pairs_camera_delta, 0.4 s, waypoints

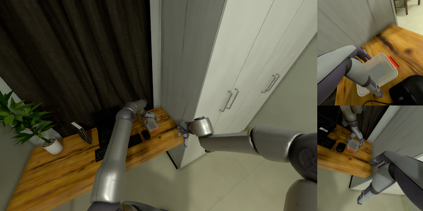R 150 194 675, 0 80 61, -16 -60 79, 106, tips 16 -12 136, 28 115 137, 5 116 138, -18 116 134. L -69 172 1016, 0 80 60, -89 27 -36, 104, tips 17 10 136, 28 -108 138, 5 -113 138, -17 -112 134. Camera 803, 0 -80 -61

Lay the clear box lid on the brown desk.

L: grip=-7 thumb thumb_x=+0 thumb_y=-1 thumb_z=+0 index index_x=+0 index_y=+1 index_z=+0 middle middle_x=+0 middle_y=+8 middle_z=+0 ring ring_x=+0 ring_y=+7 ring_z=+0
